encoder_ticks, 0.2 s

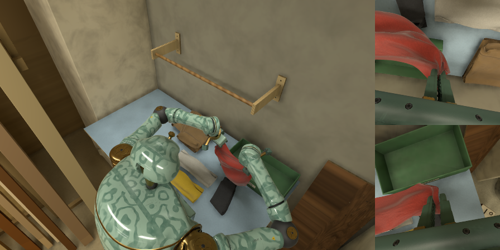R joints 82 29 -62 109 113 -136 -60, 512 -124 254, 38 0 -93, -1 -100 0, 11. L joints 93 29 -76 107 111 -121 -65, 513 101 255, 37 1 -93, 0 100 1, 4. Torso joints 350. Base. Camera -88 -391 1158, 44 56 -70, 77 -64 -2
2986,2380,1341,3287,3338,500,1361,11,3108,2378,1189,3263,3311,666,1311,4,350,0,0,2048

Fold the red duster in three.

2989,2376,1339,3284,3339,499,1363,6,3106,2382,1190,3265,3310,667,1308,6,351,-3,14,2059
